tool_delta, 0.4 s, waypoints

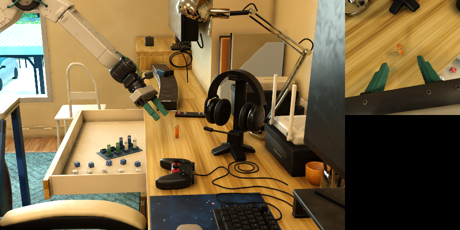R -44 455 1454, 64 70 -32, -42 -2 -91, 60. Camera 651, 0 30 95, 100 0 0

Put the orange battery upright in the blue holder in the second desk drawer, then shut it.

R511503512503502502500
